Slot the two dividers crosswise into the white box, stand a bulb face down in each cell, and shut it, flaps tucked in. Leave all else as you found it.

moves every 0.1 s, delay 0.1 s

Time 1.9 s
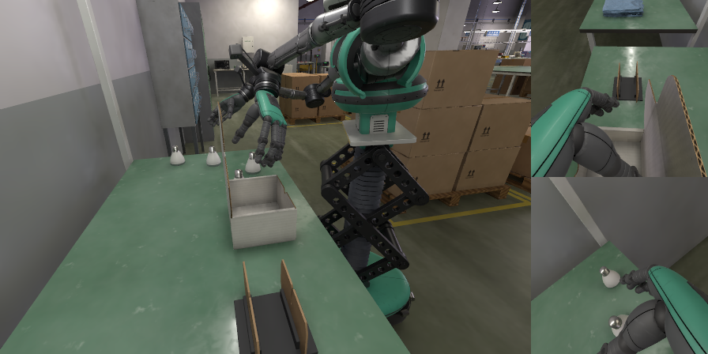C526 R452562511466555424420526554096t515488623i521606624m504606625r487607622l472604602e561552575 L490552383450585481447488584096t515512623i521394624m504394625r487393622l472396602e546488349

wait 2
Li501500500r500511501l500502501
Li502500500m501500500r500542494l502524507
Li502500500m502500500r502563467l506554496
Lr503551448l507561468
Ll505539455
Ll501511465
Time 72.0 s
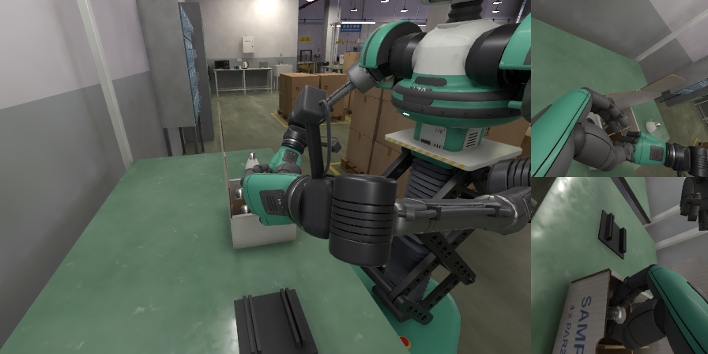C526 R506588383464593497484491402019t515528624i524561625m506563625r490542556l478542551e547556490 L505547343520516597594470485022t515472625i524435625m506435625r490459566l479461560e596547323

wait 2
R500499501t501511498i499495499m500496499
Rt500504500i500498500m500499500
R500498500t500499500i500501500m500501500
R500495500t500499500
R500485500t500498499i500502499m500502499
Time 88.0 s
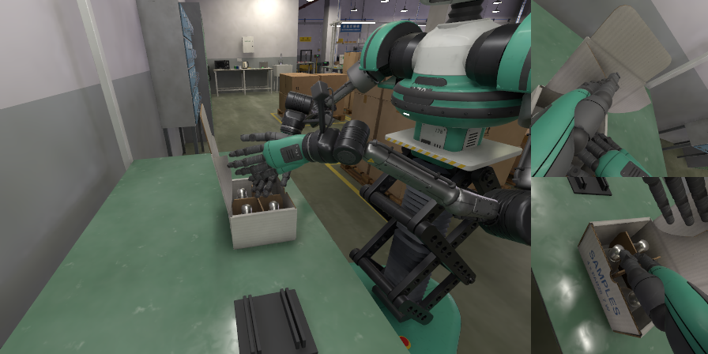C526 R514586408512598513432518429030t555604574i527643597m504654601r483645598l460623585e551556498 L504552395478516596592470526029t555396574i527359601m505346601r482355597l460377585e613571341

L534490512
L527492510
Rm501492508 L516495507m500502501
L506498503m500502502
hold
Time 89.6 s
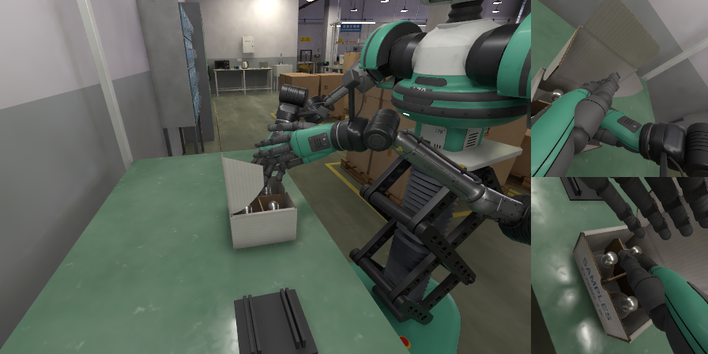C526 R511580407516598512432520430027t555604574i527643597m505647608r483645598l460623585e548555495 L518549399480519596593471525028t555396574i527359600m505347602r482355597l460377585e623573339

R493491520491506491500 L502510496486508502500
R492491522490507491500m500502498 L502511496485509502500
R491490523490507490500e509495523 L502511496485510502500
R492489523490507490500 L502512496485510502500
R492489523489507490500m500500499 L502513495485510502500
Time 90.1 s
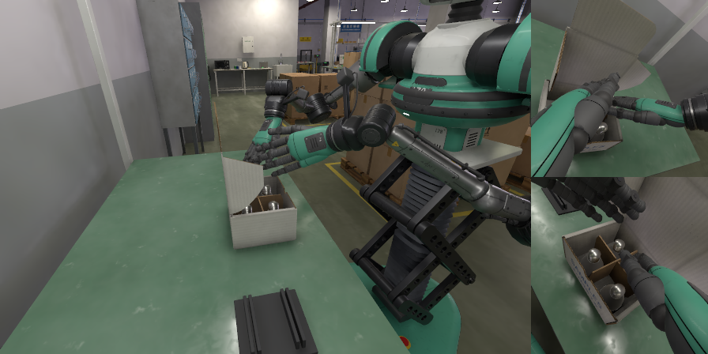C526 R508575416532594493427520434030t555604574i527643597m504654602r483645598l460623585e552553505 L520555397494543590597480516028t555396574i527359600m505347602r482355597l460377585e619568331

R491489523489507490500 L503512495484510502500
R491488523490508490500m500500499 L503512495484509503500
R491488522490508490500 L502512495485509503500
R491488522489507490500m500500501 L502512495485510502500
R490488521489507490500 L502512495485510502500
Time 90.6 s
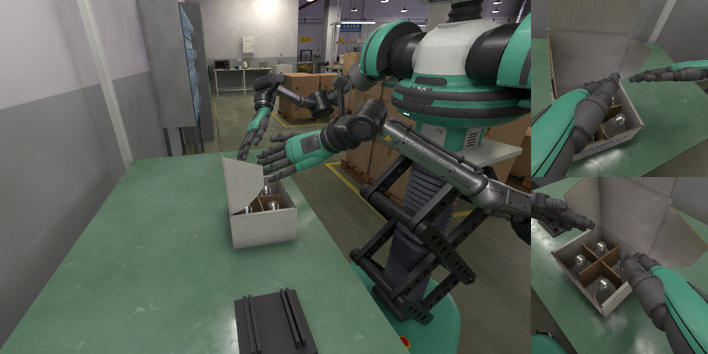C526 R504568428546583469422521441030t555604574i527643597m504653601r483645598l460623585e558552514 L521563394506566575599488503028t555396574i527359600m505347602r482355597l460377585e614562326

R490488520490508490500 L501512495485510502500
R490489518490507490500 L501511495485510502500
R490489516489507491500m500500499 L501511495484510502500
R489488515489507491500m500501499 L501511495484510502500
R489488513489506490500m500500499 L500510495485510501500
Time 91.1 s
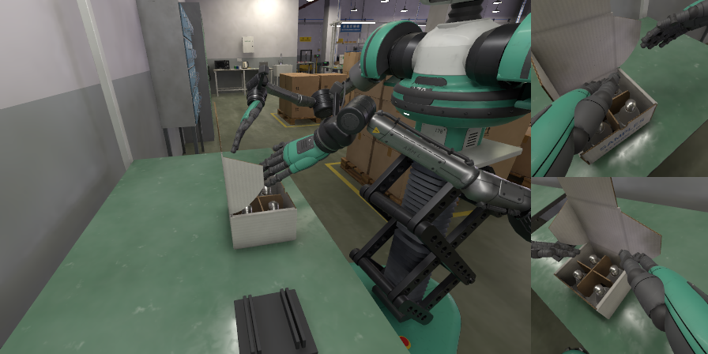C526 R499561437554565447419523447030t555604574i527643597m504653602r483645598l460623585e562552518 L522570390515585551599490488028t555396574i527359600m505347602r482355597l460377585e609558324

R489488511488506490500 L500509495485510501500
R489488509488506490500 L499508495485510502500
R488488507489506490500 L499508496485510502500
R488488504489505491500 L498508496485510501500
R488488501489504491500 L498507495485510501500
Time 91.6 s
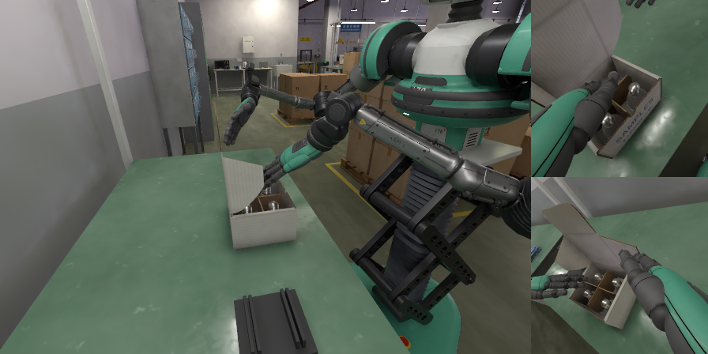C526 R492554442556541429417527451030t555604574i527643597m504653602r483645598l460623585e562554516 L522575386519596522595487472029t555396574i527359600m505347602r482355597l460377585e602553323

R488489498489504491500 L497505495485509501500
R489491497490503492500 L497504496487508501500
R492493497492502494500 L498503498490506501500
R495495497495502496500 L499502499494504501500
R497497498498501498500 L499500499497502500500
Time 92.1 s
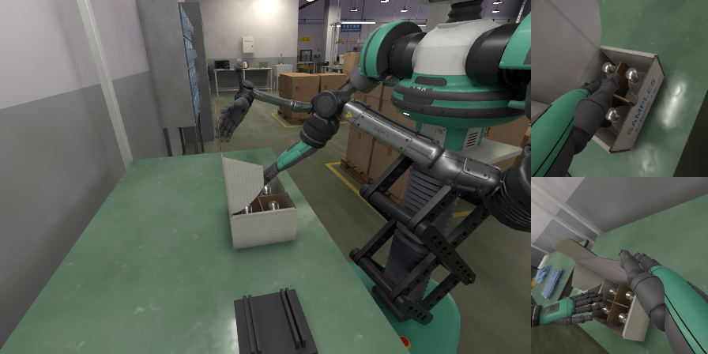C526 R486547441557519420419530450030t555604574i527643597m504653601r483645598l460623585e560556511 L521579383519598495590480462029t555396574i527359600m505347602r482355597l460377585e596549325

hold
L500500500500500500500
R501500500
R500501497 L501502500
R495504490 L501508500
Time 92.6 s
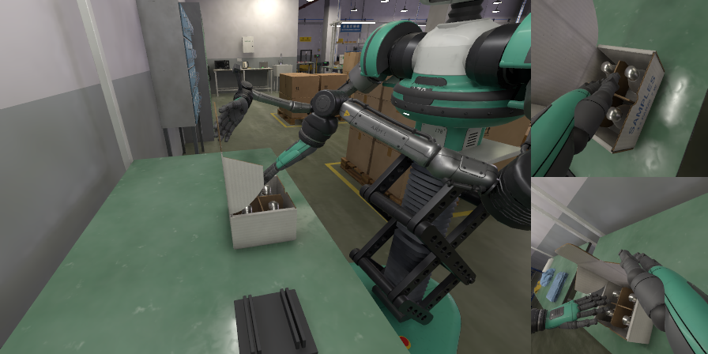C526 R486547441556516419419530450030t555604574i527643597m504653601r483645598l460623585e559556511 L520579383519598492590479461029t555396574i527359600m505347602r482355597l460377585e595549325

R491507482 L501514501
R489509477 L501516501
R492509478 L501515500
R502506486 L500513500
R513502495500501500500 L500510500
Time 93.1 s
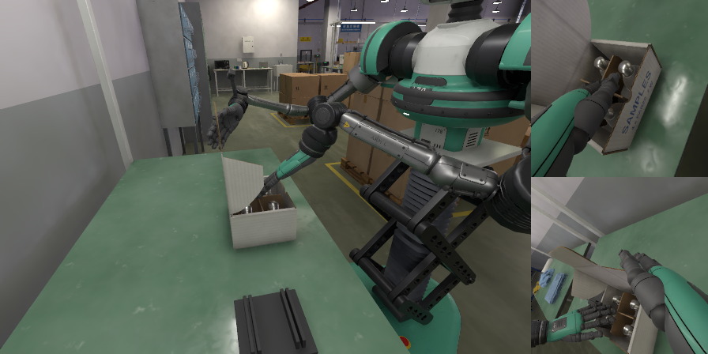C526 R482550432556516419419530450030t555604574i527643597m504653601r483645598l460623585e555557505 L521585383519598492590479461029t555396574i527359600m505347602r482355597l460377585e597551325

R525499503500502500500 L501507500
R532498505500503500500
R534499500500504500500 Lm499503504
R534499494500504500500 Lm499504505
R532498486500504500500
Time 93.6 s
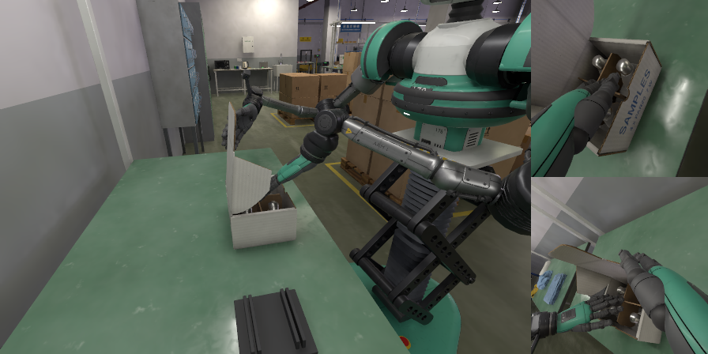C526 R495551431552516416417530454030t555604574i527643597m504653601r482646596l460623585e567561512 L521587383517598492590482460030t555396574i527359600m505343598r482355597l460377585e599552325

R529498479500506500500e523505510 Lm500505507
R523499473500508500500m500499501r501497504 Lm500506507
R518500469499509500500i500500501m501499502r501497504
R513499465499509500500r500499502 Lm500505506
R507500463499509500500r500500499 Lm500506507
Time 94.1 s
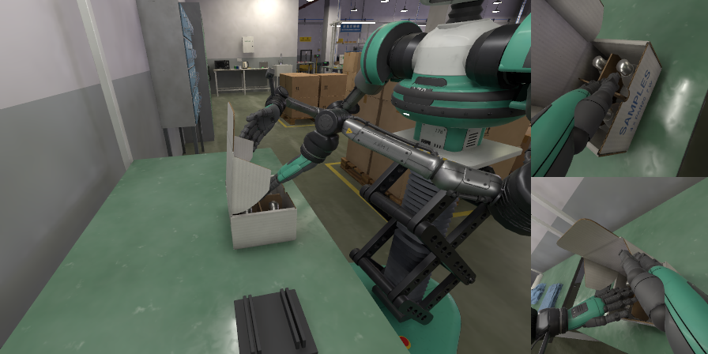C526 R508550420540517410411530466031t555604574i526645595m504655600r482644598l460623585e579564516 L520587383516598492590482460030t555396574i527359600m504345600r482355597l460377585e599552325

R501500464500509500500i501500500m501497503 L501504499m500507508
R495500464500509500500i500499502r500502497 Lm500506507
R489501465500509500500i500500499m501497504r500503497 Lm500507507
R484502469500508499500r500503497 Lm500507508
R481502476500507499500m501497503 Lm500508508
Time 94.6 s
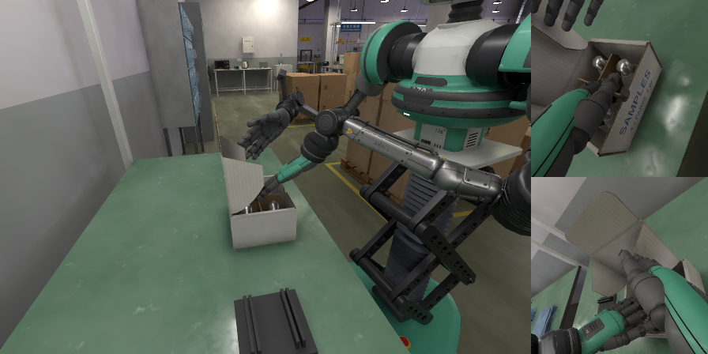C526 R507550401524516404406530482030t555604574i527643598m504654601r483644599l460623585e576569507 L521587383516598492590482460030t555396574i527359600m504345600r482355597l460377585e599552325

R481501483500505500500i500502497m500499501r500502498 Lm500508509
R483501489i500502497m500499501 Li500497497m500509509
R487501493500501500500 Lm500509509
R492501497r499500500
Ri500502497m501500499r500499501 Li500499498m500509510
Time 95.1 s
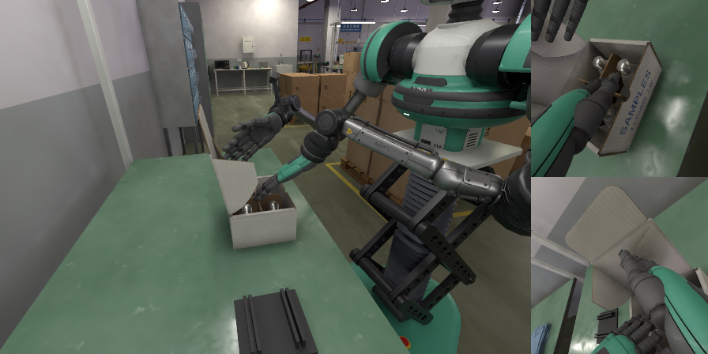C526 R499551392517516403405530489028t555604574i526642600m504652604r482647596l460623585e571571497 L520587383516598493590483460030t555396574i527357597m504346601r482355597l460377585e599552325

Rr500498502 Li500500499
Rm501501498 Li500501500m501509510
Rm501501499
Rm501500500
Lm501510510
R502499500m500501499
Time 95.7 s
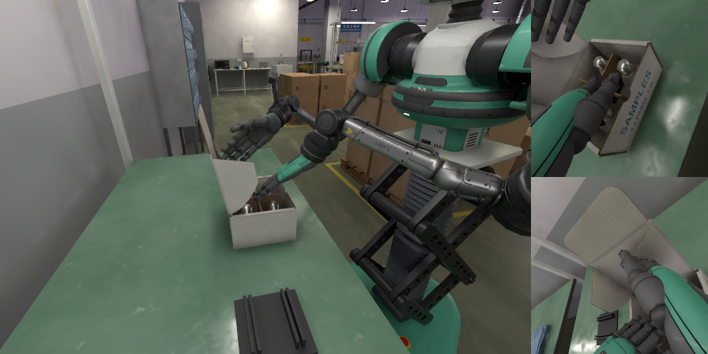C526 R498551392517516403405530489027t555604574i526641600m504651604r482645598l460623585e571571496 L520587383516599493590483460030t555396574i527357597m504346601r482355597l460377585e599552325

R512496501m500501499
R522493501
R532491502m501501499
R536490502m501501499
R531491501500500500500m501501499 Lm500509509
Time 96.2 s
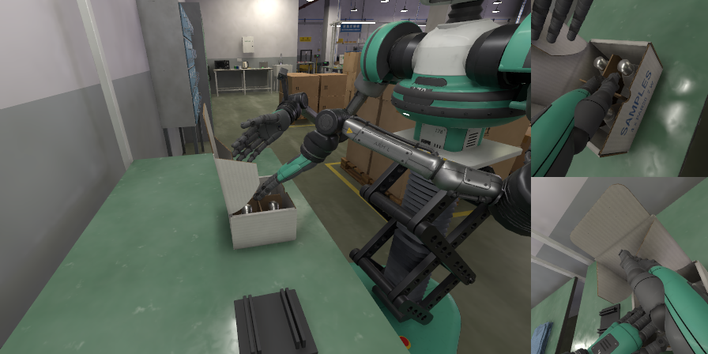C526 R507548393516516403405530489028t555604574i526641600m504652603r482645598l460623585e576572499 L520587383515599493590483460029t555396574i527357597m505347602r482355597l460377585e599552325

R521494500m500502499
R510497500m500501500
R503499500
hold
Rm499499500
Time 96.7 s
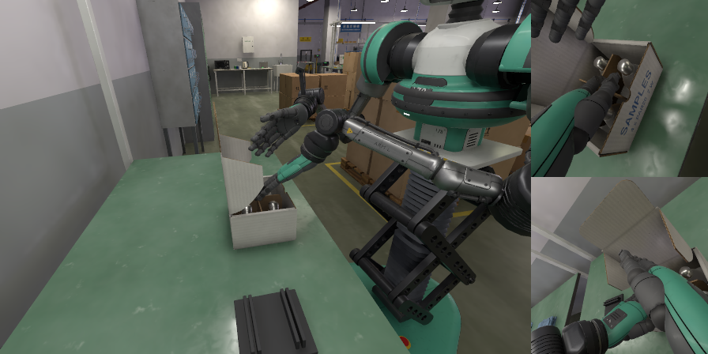C526 R517546393516516403405530489029t555604574i526641600m505654602r482645598l460623585e581574500 L520587383515599493590483460029t555396574i527357597m504347602r482355597l460377585e599552325

Lm501509509
hold
R499501499m500499500
Rm500499500
Rm500499500
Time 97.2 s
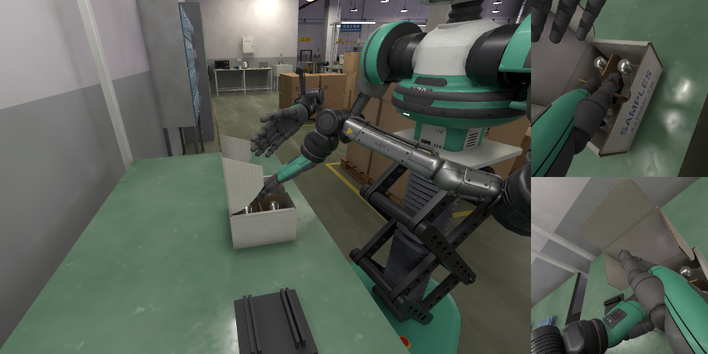C526 R517546393516516403405530489027t555604574i526641600m504650606r482645598l460623585e581574500 L520587383515599493590483460029t555396574i527357597m504347602r482355597l460377585e599552325

R499500500m500505494
hold
hold
L498499501
L492491504
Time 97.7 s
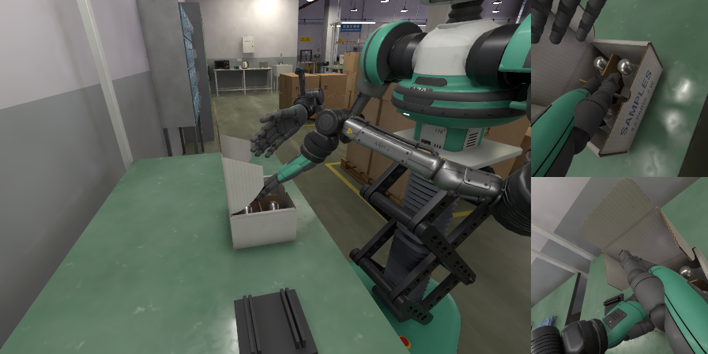C526 R517546393516516403405530489027t555604574i526641600m504650606r482645598l460623585e581574500 L520587383515599493590483460029t555396574i527357597m504347602r482355597l460377585e599552325

R498499500501499501500 L490487505499500497500
R497498500503498503500m500499500 L491488504500501500500m501505505
R496495499505497506500m500503496 L494492502501501503500m500495496
R495492499508496509500 L495495501502500505500m500492492
R493490499510495511500 L495497501503500506500m499493493
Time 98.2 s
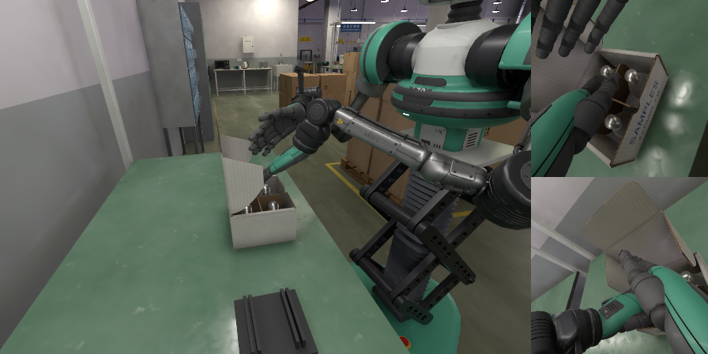C526 R515545393518521404404526488026t555604574i526641600m504648608r482645598l460623585e578572501 L516582385515599493590483460026t555396574i527357597m505354610r482355597l460377585e595551327

R492488499511494512500 L495497501504500508500m499496495
R492487499512493513500 L495497501504500509500
R493487499512493513500 L495497502504500509500
R494486499512493513500 L495497501504500509500e509502495
R494486500512494513500 L496498501504499509500e510502494
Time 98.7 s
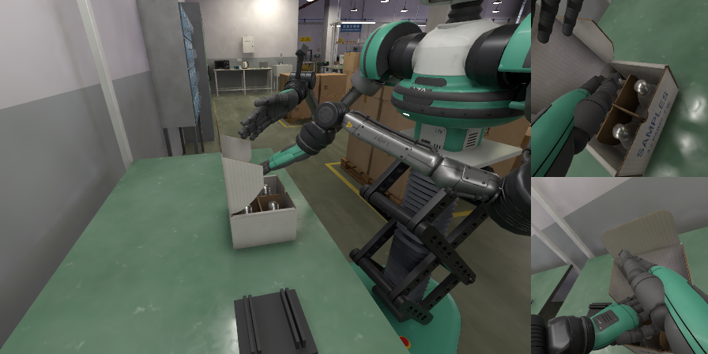C526 R512540393521545413402508481027t555604574i526641600m504650606r482645598l460623585e563565501 L513581386501600499591499459029t555396574i527357597m504347602r482355597l460377585e599553325

R493486500512494513500 L496497502504499509500
R493486500512493512500 L497497502504499509500
R493486499513493512500 L496496502504499510500
R492487499512493513500 L496497501504499510500
R491488499512493513500 L496496501504499511500
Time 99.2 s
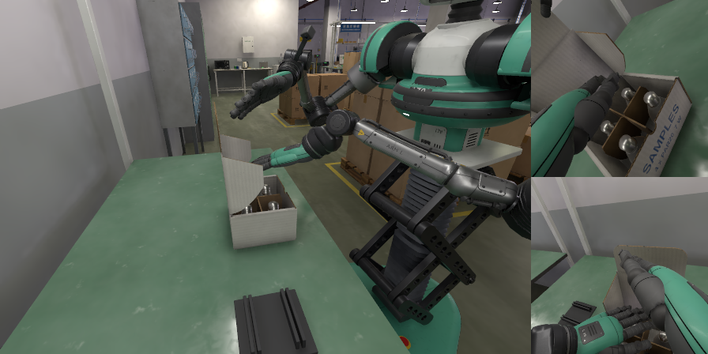C526 R508533393517568429406491468027t555604574i526641600m504650606r482645598l460623585e550555500 L510579387484598507591518461030t555396574i527357597m504346602r482355597l460377585e604555323

R490490500512493512500 L496496501504498511500
R488492500512494512500 L496496502505498511500
R486494500512494512500 L496496501505498511500
R484496499513493512500 L496495500504497511500
R481500499513493512500 L495495500504496512500
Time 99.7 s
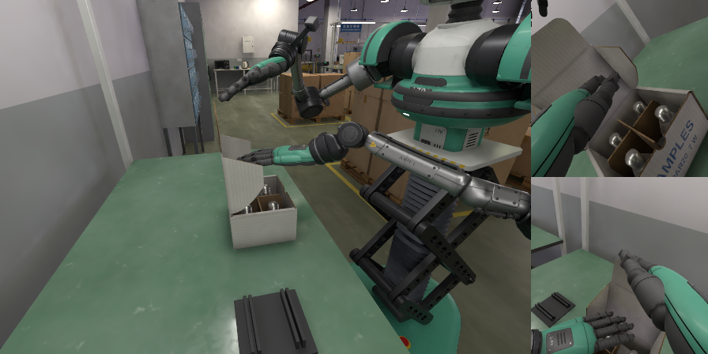C526 R501529394507585448414479454027t555604574i526641600m504650606r482645598l460623585e541546496 L507576388464592514586539467030t555396574i527357597m504346602r482355597l460377585e611559323

R478504498512493512500 L494495500504497512500
R475508498512494511500 L493494499504497512500
R477510499510495508500 L494495499504497510500
R481510499507496506500 L495496499503497508500
R489506499504498504500 L497498500501498505500
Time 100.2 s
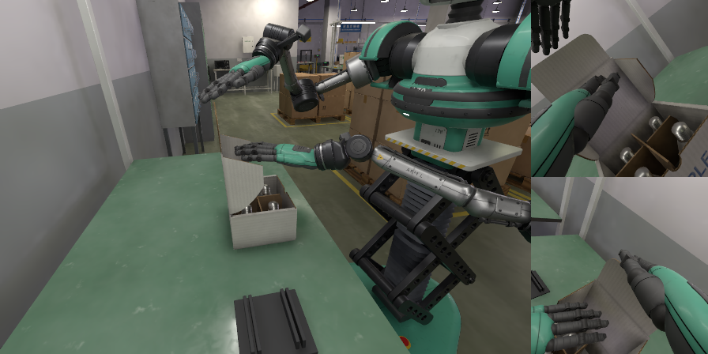C526 R489532394494595469425475438027t555604574i526641600m504650606r482645598l460623585e536539492 L503573388445581518578558476030t555396574i527357597m504346602r482355597l460377585e618565327

R496503500 L499499500
hold
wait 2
R500499500
hold
R501498500
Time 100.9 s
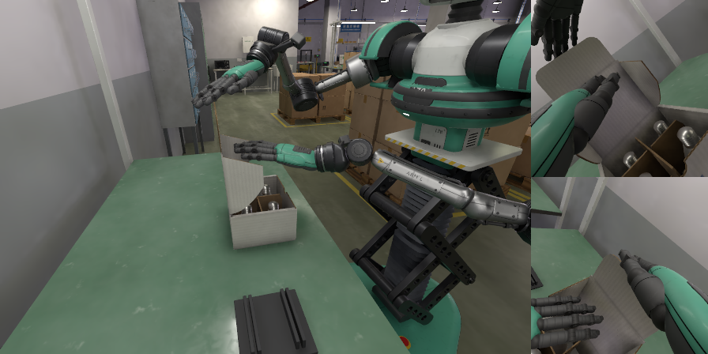C526 R486534394491596472427475436027t555604574i526641600m504650606r482645598l460623585e536539491 L502573388441579518575562477030t555396574i527357597m504346602r482355597l460377585e619567329

hold
hold
hold
R503507501 L496499502
R507513502 L492499503
R513512504 L490499503
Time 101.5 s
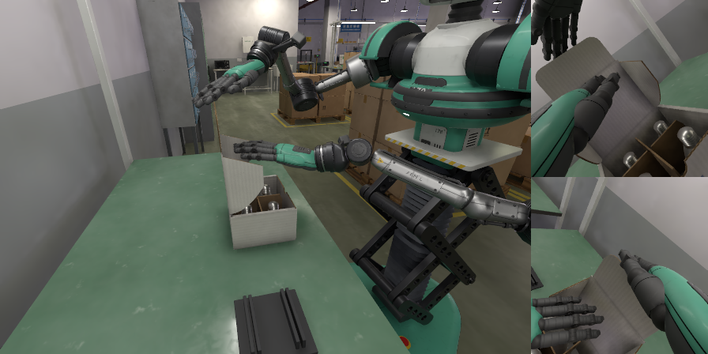C526 R486535394491596472427475436027t555604574i526641600m504650606r482645598l460623585e536539492 L501572388441579518575562477030t555396574i527357597m504346602r482355597l460377585e618567330

R518507505 L492499502
R521506504500500501500 L495499501
R521508504500500504500i500501498m500503495
R517510504499500507500m500503495
R512512503499500510500i501501498m501503495 L500499500
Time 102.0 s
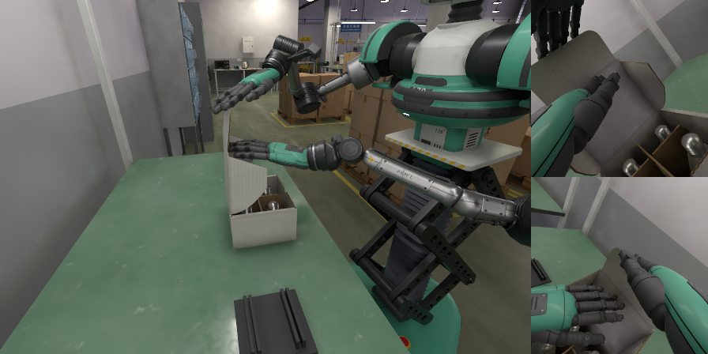C526 R495539396488595471428471437028t555604574i526643598m504651606r482645598l460623585e540543497 L498572389441579518575562477030t555396574i527357597m504346602r483355597l460377585e615566331

R507514501498500512500i501500498m501503495
R505515501498500513500i501500498m501503494
R504515501498500514500i500497502m501503494
R502516500498500514500i501500498m500503494 Lr499499499
R502516500498500514500i501500497m500502494
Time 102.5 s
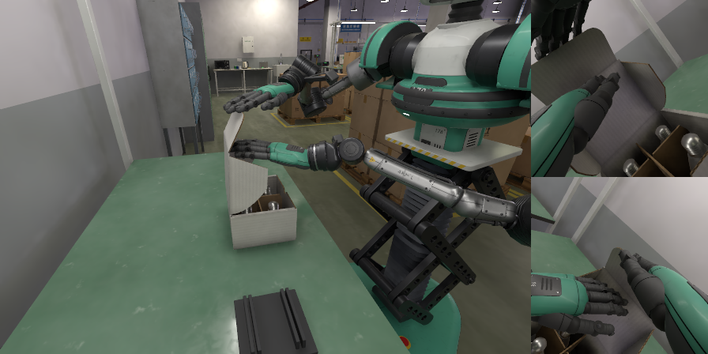C526 R499545397466588467436453439029t555604574i527644597m505652604r482645598l460623585e548549505 L498572389440578518575562478030t555396574i527357597m504346602r483356598l460377585e615567331

R502517501498500514500i501501496m500500499
R502516501498500513500m500500499
R502514500499500511500i501500497m500500501 Lr498498498
R502509500i501499500
Rm500499502
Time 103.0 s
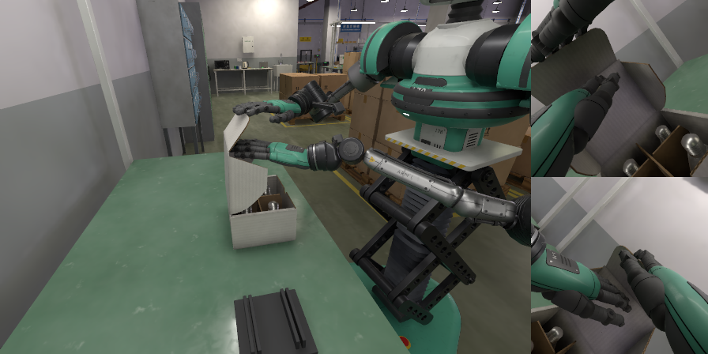C526 R499552397446576463450436442031t555604574i527646591m505654600r482645597l460623584e557555509 L498572389440578518575562478030t555396574i527357597m504346602r483356598l460377585e615567331

Ri500498504
R499502499500500500500i499498505l501499501 Lr499500499
Ri499499504m500497503
Rm500497503l501499501 Lr499499498
Rl501499502 L501501499
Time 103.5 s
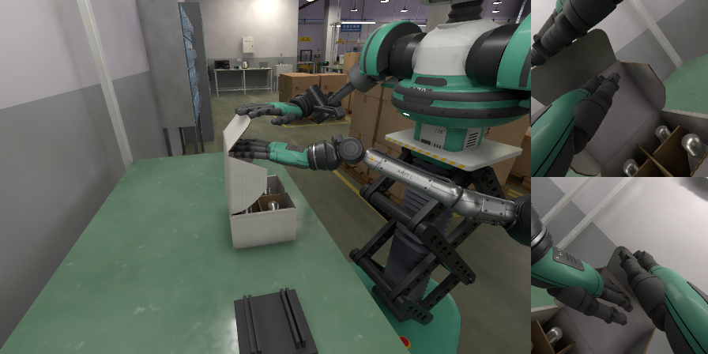C526 R499553397445574463451435442031t555604574i528645594m504655601r482645597l460623585e558556510 L498572389441578518575562477030t555396574i527357597m504346602r482355597l460377585e615566331

Ri499498503l501500501 L510500499500501499500r499499499
Ri499498504l501499502 L520499498501501498500
Ri499497504 L528497494501501497500r501501501
Ri499497504l500499502 L531496488501502495500
R499503500i499496504 L527493477501503493500
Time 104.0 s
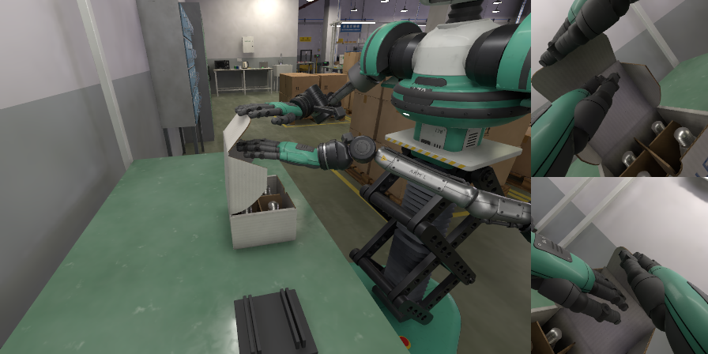C526 R499552397445574462452434442030t555604574i527645595m504653602r482645597l460623585e558556510 L505571388443580519576560477030t555396574i527357597m504346602r481354596l460377585e621566327

Rm501499502l501498503 L522490466502503491500
Ri499497503l501499501 L518487458502504490500
Rm501499501l501496504 L515486456502505488500
Rm501498502l501497503 L508482459503505487500
Rl500500499 L501478464503505486500
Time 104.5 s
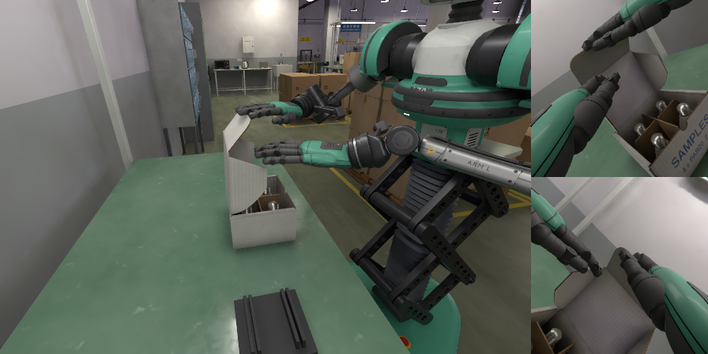C526 R499552397444574462452434442030t555604574i527643597m504654602r482645597l460622586e558556510 L518566370458587524583548473030t555396574i527357597m504346602r482355597l460377585e630547308

Rm501500500 L497475467504505484500
R498505500501500499500i498498503 L494473470504506483500
R501511501500500503500l500500501 L490474478504506484500
R504519501500501506500m500499501 L486476488504506486500
R505525501500501507500i499498502l500499501 L479477498504506486500
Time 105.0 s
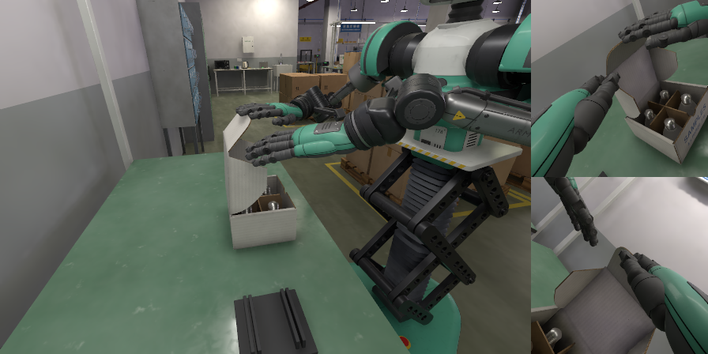C526 R500554397443572462454433442030t555604574i526644596m505654601r482645597l460623584e559557510 L517554354486594532591525466030t555396574i527357597m504346602r482355597l460377585e623533302

R505527502499501507500l500500499e522513502 L473478505503506485500
R504528502499500506500m501498501l501500499 L472482510502505486500
R503527502500500504500i500497503l501499501 L475488514502504489500
R504526502l501500501 L478498523501503491500
R506525501m500498502 L479506531501503493500
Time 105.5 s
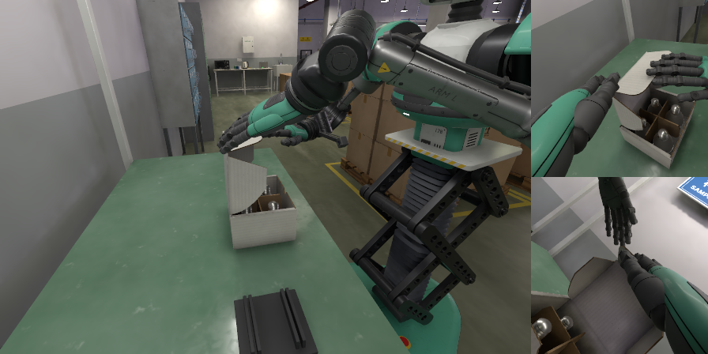C526 R502566398434564460463426444029t555604574i526643597m505653602r482645597l460623584e571564511 L506544357513592538590504457030t555396574i527357597m504346602r482355597l460377585e598529311

R506522501501501498500i500499501l500499502 L481513535501502495500
R505518501501501497500m500499502 L485518535501501496500
R503511501501500497500i500502498l500499501 L492521527e490505512
Rm500498503l500498501 L498522517e499507504
L501520509500500500500
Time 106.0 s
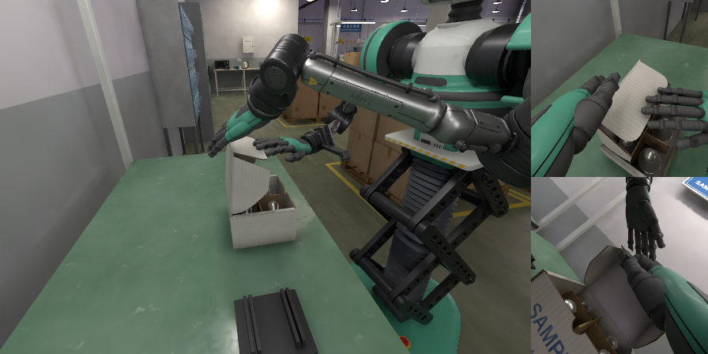C526 R505575398435565461461427443029t555604574i526641599m505654601r482645597l461623586e577567511 L498551374524589539589496454030t555396574i527357597m504346602r482355597l460377585e585530322

Ri500501499l499500499 L501517505
Rl499500500 L500509502
Rl500501500
Rl500501500
hold
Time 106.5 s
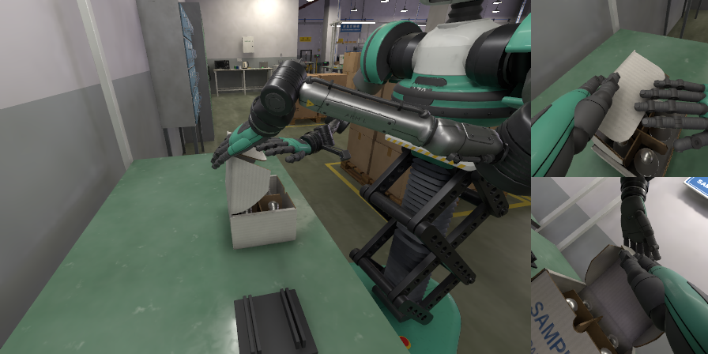C526 R505576398435566461461428443030t555604574i526644597m505654601r482645597l460622585e577567511 L498558376524589539589496454030t555396574i527357597m504346602r482355597l460377585e586532323

R501501500 L502500500
R508505501501500497500m499498503l500500499 L511502502
R517510502501500494500l500499500 L520505505
R524513503502500491500 L526508506i500501501
R526514504502500489500m500499501 L528511506i500501502
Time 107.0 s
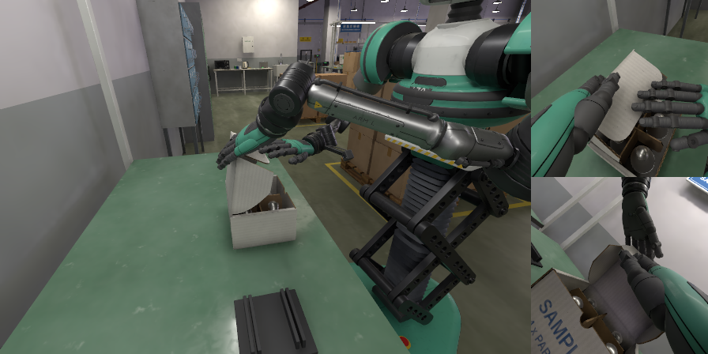C526 R509578399438568461458430443030t555604574i526644597m504654602r482645597l460623585e579566512 L502558377524589539589496454030t555396574i527356596m504346602r482355597l460377585e589534320

R526514504503500487500r501499501l500501500e499493509 L527514506i500501502
R524514504504500485500 L524516505
R521512504504500484500m501499501 L520516504
R518511504504500484500r500499502l500500499 L517516504i500502503
R514509503504499485500 L514514503
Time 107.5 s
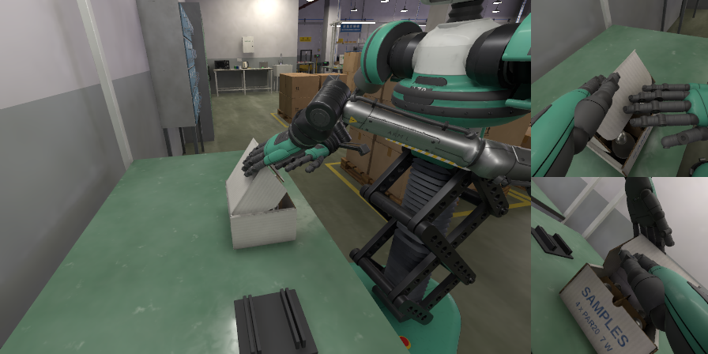C526 R523585401456582465443444440029t555604574i526644597m504653603r483645597l460623585e579564516 L515565380523589539589497454031t555396574i527355595m504346602r482355597l460377585e600539314

R510507502503499487500m500500499r500498502l500501498 L511512502
R506503500502500492500m500501499r500496504l500501499 L506507501i500502502
Li500501501
Rm500501499r499500500l500502498 Li500501501m500501501r500500501
Rr498501499l500502498 L499500500i499502503r500501502
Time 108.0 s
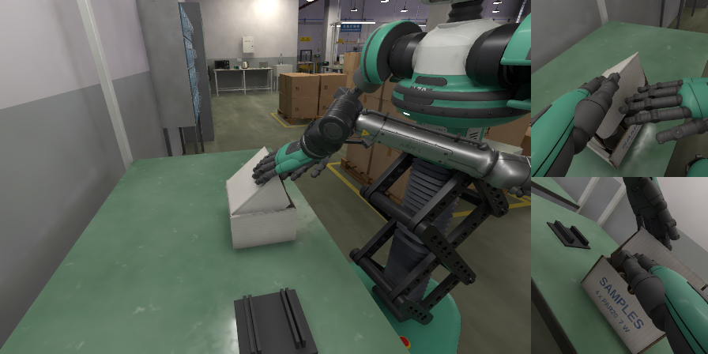C526 R529589402470590468435456438030t555604574i526644597m504653602r483643599l460623586e577562517 L520570381524589539589496454030t555396574i527356596m504346601r482355597l460377585e604541313

Rr498501498 Lr500500501
hold
R499502501500500499500r498501498 L501502500i499505505r500499499
R500505502500499497500r498500499l500499500 L503506502i499505505r500499498
R502507503501499496500r498501499 L504509502i499504504
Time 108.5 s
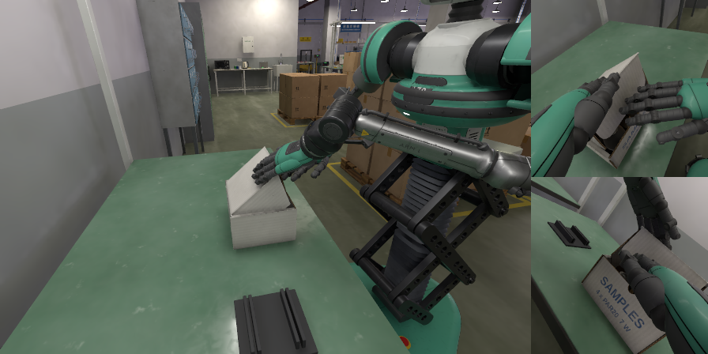C526 R529589403471590468434457438030t555604574i526644597m504653602r483644598l460624584e577562517 L520570381523589539589497454029t555396574i527357598m504347602r482354597l460377585e604541313

R504506503501500495500l500499501 L505509502i499501500
R505504503501501495500 L505508502r500499499
R507501502501500496500r497501499 L504507501i499499498
R507500502501500497500r497500500 L504507501i499498498r500501500l500499499
R506499501r497500500 L505508501500500499500i500498499r499500499
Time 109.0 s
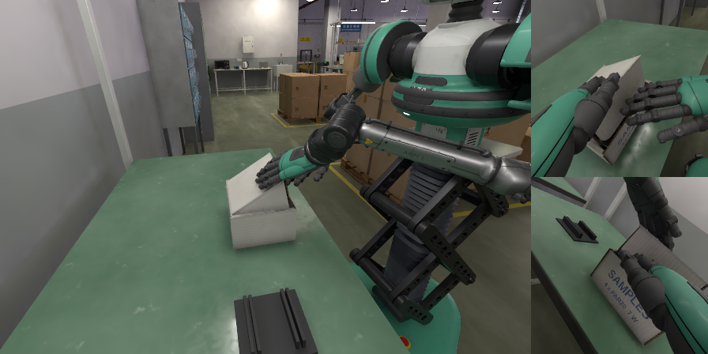C526 R532592404478593469432463437030t555604574i526644597m504653602r483644598l460623585e577561518 L523574382523589539589497454029t555396574i526358598m504346601r483354596l460376584e606542313

R504499501 L504507501i501499499r499500499
R502499500r499501499 L503504501i501500500r499502502l500501501
Rr501501499 Lr499502502
Rr502501500
L500501500m500501502
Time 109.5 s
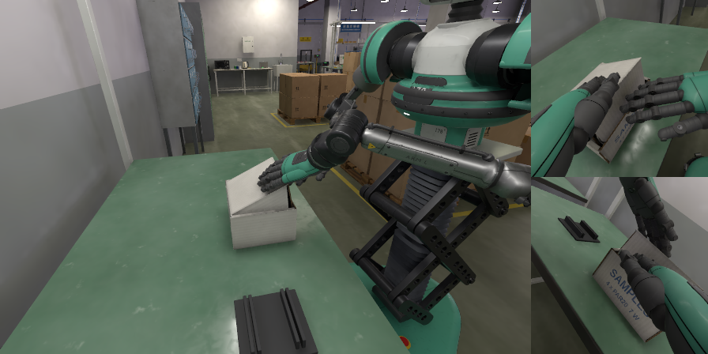C526 R534592404479593470432464437030t555604574i526644597m504653602r481645597l460623585e578561519 L524576382523589539589497454030t555396574i527357597m504346601r482354595l460376584e608543312

Lr500502502l500502501
Rr500501499
R500501500r500501498 Lm501500500l500502502
Lm501500500r500503504l500501501
R501500500
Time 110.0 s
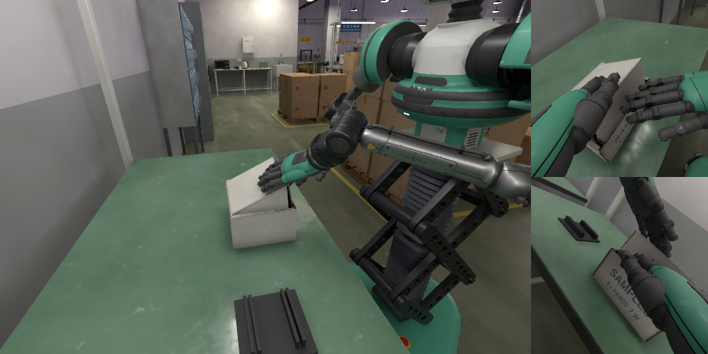C526 R534592404479593470431464437030t555604574i526644597m504653602r482645597l460623585e578561519 L524576382523589539589497454030t555396574i527357597m505346601r482354595l460377584e607543312

Rr500501498 Lm500501501r499503504l500501501
Rr500501498 Lm499501500r499503504
R501499499r500502497 L501502501500500500500
R506498495499498501500 L503508501499500503500
R512495491498495502500r500503497 L505516501498501506500r500503504l500501501e511502496
